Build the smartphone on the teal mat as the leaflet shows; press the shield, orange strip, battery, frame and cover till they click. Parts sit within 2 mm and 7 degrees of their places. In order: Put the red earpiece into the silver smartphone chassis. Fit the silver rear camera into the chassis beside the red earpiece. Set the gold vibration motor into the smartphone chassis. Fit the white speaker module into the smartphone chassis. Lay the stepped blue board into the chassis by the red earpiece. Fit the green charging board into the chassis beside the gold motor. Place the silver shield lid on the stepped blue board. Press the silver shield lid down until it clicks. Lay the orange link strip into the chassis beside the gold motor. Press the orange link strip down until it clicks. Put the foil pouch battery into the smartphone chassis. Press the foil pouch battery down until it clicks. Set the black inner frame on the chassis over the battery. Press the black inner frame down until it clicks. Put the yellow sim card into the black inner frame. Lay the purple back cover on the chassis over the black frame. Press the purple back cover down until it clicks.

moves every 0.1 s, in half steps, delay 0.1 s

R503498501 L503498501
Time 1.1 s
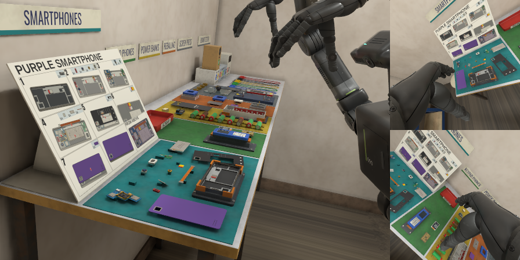C519 R547513517500600500400500502096t515488623i521606624m504606625r487607622l472604602e608513567 L556520419500600500600500497096t515512623i521394624m504394625r487393622l472396602e614525373

B505502500
B516509500
B530517500
B539522500
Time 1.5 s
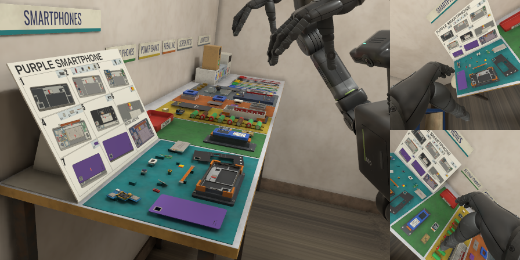C519 R543512515500600499400500503096t515488623i521606624m504606625r487607622l472604602e602513564 L551519417500600500600500497096t515512623i521394624m504394625r487393622l472396602e608525370

B543523500
B537520500
B525514500
hold
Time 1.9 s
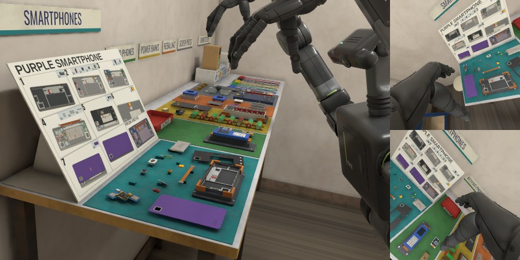C519 R524514505501600500400501502096t515488623i521606624m504606625r487607622l472604602e587513556 L532521407501600500600499498096t515512623i521394624m504394625r487393622l472396602e593525362

hold
hold
hold
hold
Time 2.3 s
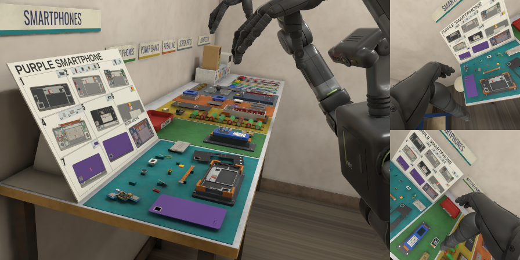C519 R528512507500600500400500502096t515488623i521606624m504606625r487607622l472604602e587513556 L536519409500600500600500497096t515512623i521394624m504394625r487393622l472396602e593525362

hold
hold
hold
hold
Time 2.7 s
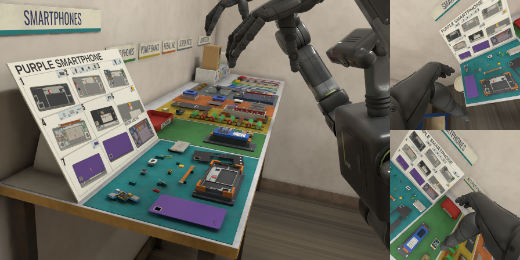C519 R526513506500600500400500502096t515488623i521606624m504606625r487607622l472604602e587513556 L534520408500600500600500497096t515512623i521394624m504394625r487393622l472396602e593525362

hold
hold
R501498502 L501498502
Li499500500m500510500r500504501
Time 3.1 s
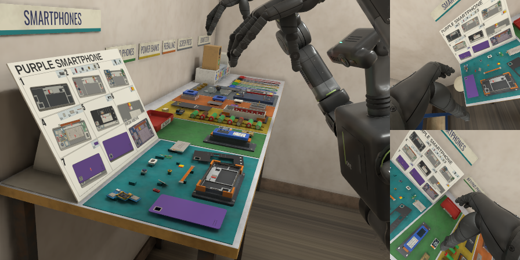C519 R526513506500600500400500502096t515488623i521606624m504606625r487607622l472604602e587513556 L534520408500600500600500497096t515512623i521394624m504394625r487393622l472396602e593525362

Li497500500m500534493r500524499l501512505
Li495500500m501554471r501557481l504543504
Li495500500m502547457r502558455l507562480
Lm502525463r503535451l505548455
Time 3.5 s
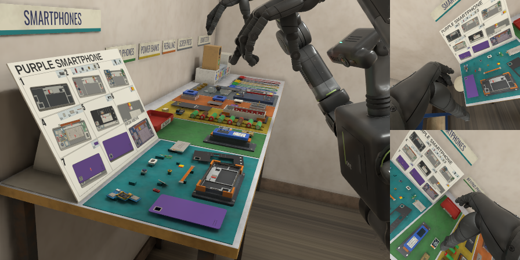C519 R526512506500600500400500502096t515488623i521606624m504606625r487607622l472604602e587513556 L535520408500600500600500497075t515512623i516395624m505449597r489451600l476442604e593525362

Lm501507481r501510469l502520458
Lm500502493r501501489l500501480
Lm500500495l501499495
Lr500499496l501499497
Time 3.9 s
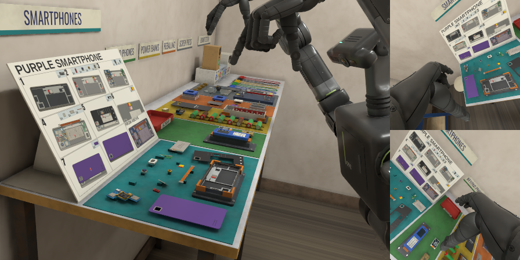C519 R526513506500600500400500502096t515488623i521606624m504606625r487607622l472604602e587513556 L535520408500600500600500497071t515512623i515395624m506457576r490460569l478462563e593525362

R503498501
Lr500500498
Ll500500499
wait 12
L495502503t500497501i500503501
L487508505
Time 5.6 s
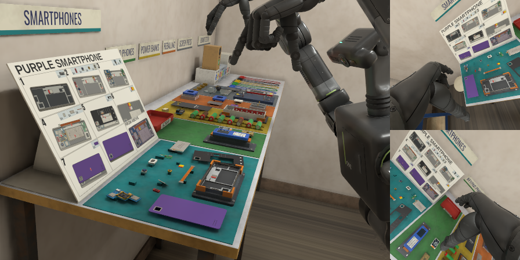C519 R526513506500600500400500502096t515488623i521606624m504606625r487607622l472604602e587513556 L534520408500600500600500497071t515512623i515395624m506456574r490460566l479461560e592525362

L474518506i500502501
L468526507500502500500
L460536509503506501500
L455542509503508501500t500498501i500504501
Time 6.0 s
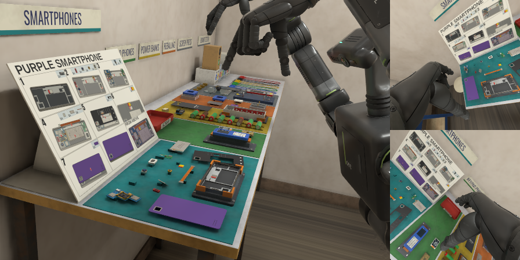C519 R526513506500600500400500502096t515488623i521606624m504606625r487607622l472604602e587513556 L529524409500600500600500496068t515509624i515397625m506456574r490460566l479461560e589528362

L454548507503508501500t500492501i500510501
L455550509503508501500t500488500i500512499
L455552509504510500500i500510495e483528493
L458554510504510500500i500510488e486526494
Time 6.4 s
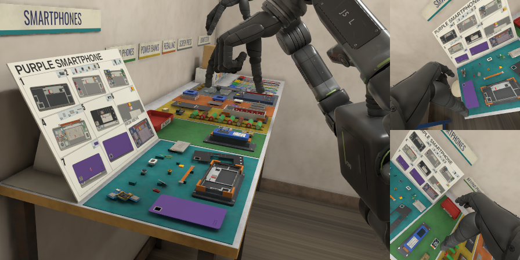C519 R526513506500600500400500502096t515488623i521606624m504606625r487607622l472604602e587513556 L519534411500600502600500491051t515499626i515410625m506456574r490460566l479461560e585533361

L459554507504510500500t500497497i501511484
L460556509504510500500t500493492i501510488
L459554507504510500500t500488483i501510494
L462554508504512500500i501510499
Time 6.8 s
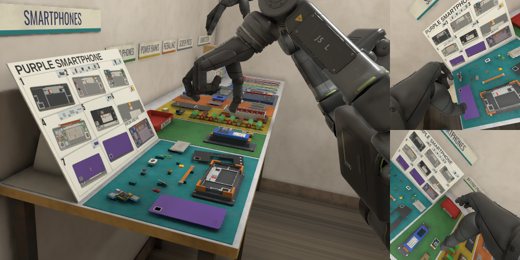C519 R526513506500600500400500502096t515488623i521606624m504606625r487607622l472604602e587513556 L510546412501600505599500484035t516491619i516424608m506456574r490460566l479461560e582539360

L463556507504512500500t501491491i501505500
L463556507504512500500t501491497i501505500
L463558507504510500500t501490499
L465558506506510499500t500500499i500503499e483526502
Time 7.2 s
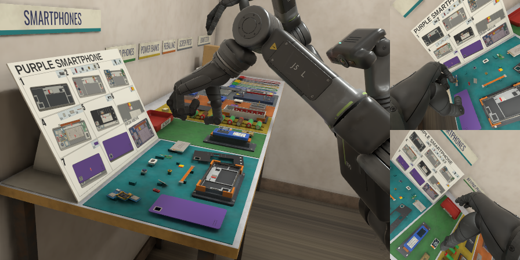C519 R526512506500600500400500502096t515488623i521606624m504606625r487607622l472604602e587513556 L502557414503600508597500475018t517478607i517433608m506456574r490460566l479461560e578546359

L466560508504510500500t500498498i501507497m500500498r500499498l500499498
L468560507504512500500t501499500i500501500m500501500r500499500l500499500
L468562507504512498500t501497500m500500501l500500501
L470560506504510498500m500500501r500500501l500501501
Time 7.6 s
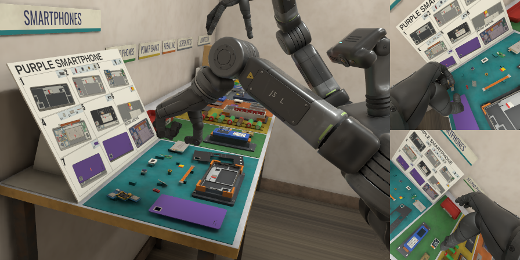C519 R526513506500600500400500502096t515488623i521606624m504606625r487607622l472604602e587513556 L495570415504599511595500468013t517475606i518436607m506457574r490459566l479460559e575552360

L470560506504508500500t500495498i501505498m500500498r500500498l500500499
L474560506504508500500t500498500i500499500m500499500r500501500l501500500
L478560505503508501500m500500501e486524507
L482556505502506499500
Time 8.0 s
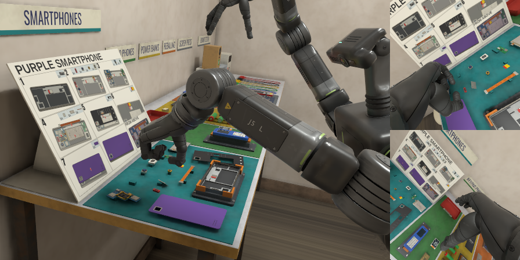C519 R526513506500600500400500502096t515488623i521606624m504606625r487607622l472604602e587513556 L489583416506599514593500462010t518471605i518436607m506456574r490460565l479461559e572558361

L488548504
L493542504500502500500
L497528504
L501518502
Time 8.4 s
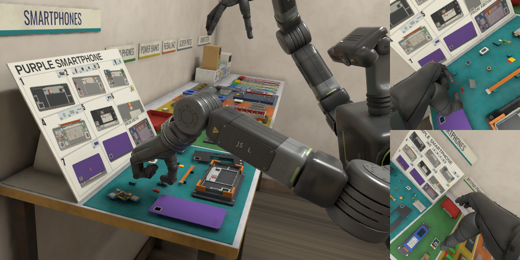C519 R526513506500600500400500502096t515488623i521606624m504606625r487607622l472604602e587513556 L486593417507599514592499460011t518472606i518434608m506457575r490460566l479461560e571561361

hold
hold
hold
hold
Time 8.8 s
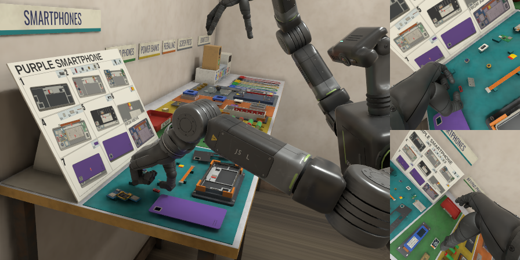C519 R526513506500600500400500502096t515488623i521606624m504606625r487607622l472604602e587513556 L486594416507599514592500460011t518472606i518434608m506457575r490460566l479461560e572562361

hold
hold
L504494503
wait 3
L503502505
L505508509
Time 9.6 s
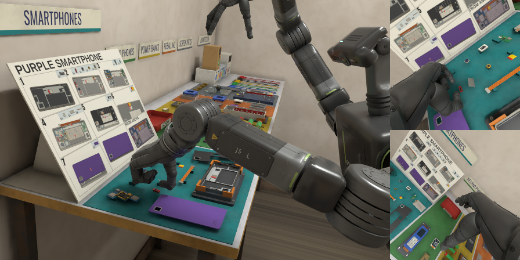C519 R526513506500600500400500502096t515488623i521606624m504606625r487607622l472604602e587513556 L486594417506599514592500460011t518472606i518434608m506457575r490460566l479461560e572562361

L507514510
L506516508
L504514504
L502510504
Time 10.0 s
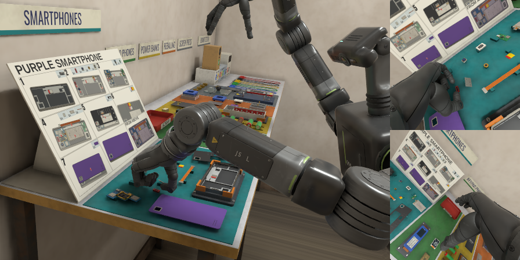C519 R526513506500600500400500502096t515488623i521606624m504606625r487607622l472604602e587513556 L487597418507599514592500460011t518472606i518434608m506457575r490460566l479461560e572563360

L503504501
hold
hold
Lt500498500i500502500
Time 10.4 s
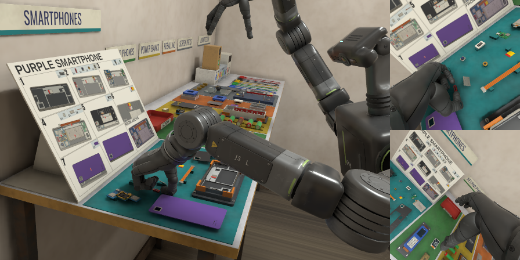C519 R526513506500600500400500502096t515488623i521606624m504606625r487607622l472604602e587513556 L487598418507599514592500460011t518472606i518434608m506457575r490460566l479461560e572564360

Lt500495500i500505500
hold
Li501505500
Li501505500
Lt500499500i501505500
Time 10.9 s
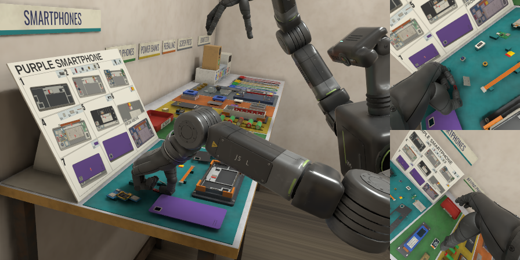C519 R526513506500600500400500502096t515488623i521606624m504606625r487607622l472604602e587513556 L487598418507599514592500460004t518467606i518440608m506457575r490460566l479461560e572564360

Lt500501499i500501499m500500499
Lt500498498i500502498m500500497r500500498l500500498
Lr500500497l500500497
Lt500496499i500504499m500500497
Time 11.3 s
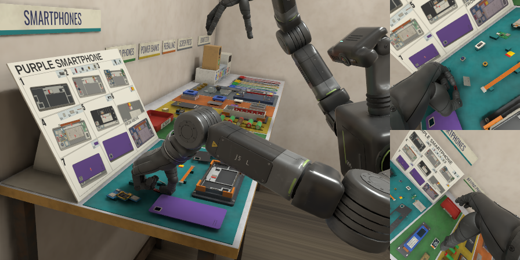C519 R526513506500600500400500502096t515488623i521606624m504606625r487607622l472604602e587513556 L487598418507599514592500460004t518468606i518441608m506457573r490460565l479461559e572564360

Li501505498m500500497r500500497l500500497
Lm500500497r500500497
Lm500500497r500500497l500499498
Lm500500497r500499497l500499498
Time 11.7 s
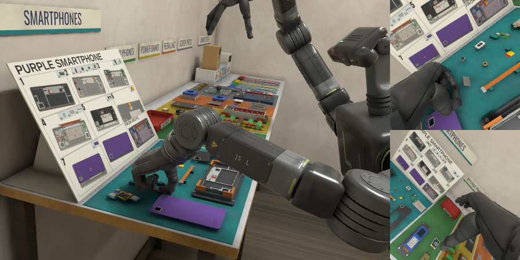C519 R526513506500600500400500502096t515488623i521606624m504606625r487607622l472604602e587513556 L487598418506599514592500460003t518467606i518441608m506457569r491460561l479461555e572564360

L501494502
L503484501m500499498l500499498
L512472501m500499498r499499499
L525460501500498500500
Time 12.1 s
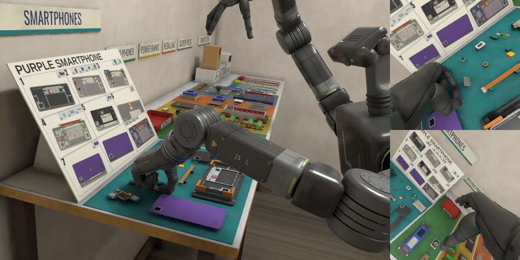C519 R526513506500600500400500502096t515488623i521606624m504606625r487607622l472604602e587513556 L487597418507599514591500460004t518467607i519441608m506456566r491459559l479459553e572563360

L547456499500494500500e525478478
L568458497500488500500r500499499e537476468
L588466496500484500500
L601476496502484499500
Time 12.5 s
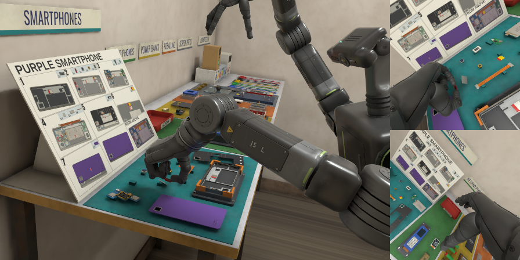C519 R526513506500600500400500502096t515488623i521606624m504606625r487607622l472604602e587513556 L497589418506599514594500465004t518467607i519441608m506456565r490458558l478459552e580559353

L601490496502484499500
L592502496501486497500
L568510497499490498500
L540518500
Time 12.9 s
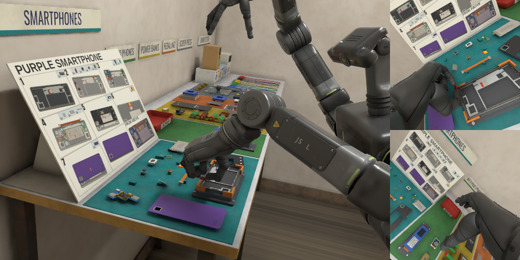C519 R526512506500600500400500502096t515488623i521606624m504606625r487607622l472604602e587513556 L516588417504599516597500475004t518467607i519441608m506456565r490458557l478459552e590560346

L519518502499498498500
hold
hold
hold
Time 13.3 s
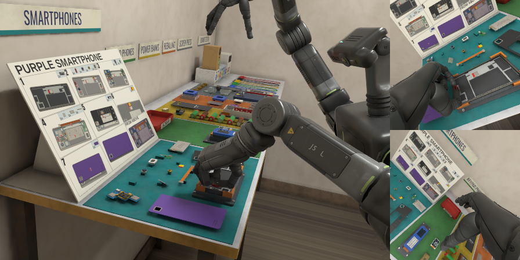C519 R526513506500600500400500502096t515488623i521606624m504606625r487607622l472604602e587513556 L520591417504599515597499477004t518467607i519441608m506456565r490458557l478459552e591561345

L503500501504498507500
L503504501505498513500
L503508501504498512500
L503506501
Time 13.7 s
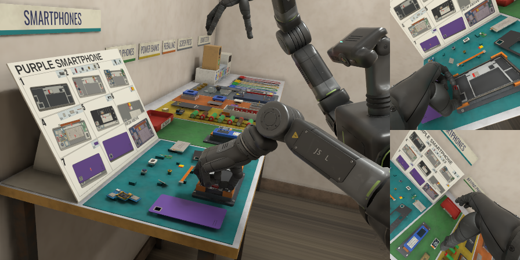C519 R526512506500600500400500502096t515488623i521606624m504606625r487607622l472604602e587513556 L519592417498598518597506478004t518467607i519441608m506456565r490458557l478459552e594563343

L501504502
hold
hold
hold
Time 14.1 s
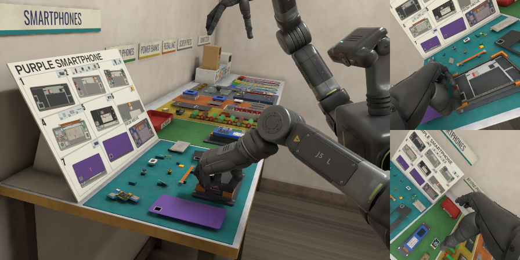C519 R526513506500600500400500502096t515488623i521606624m504606625r487607622l472604602e587513556 L519593417498598518597506478004t518467607i519441608m506456565r490458557l478459552e594563343

Lt500498499i500502499
Lt499500500i500501500
Lt500501500i500499500
Lt500502500i500498500
Lt500503501i500497500
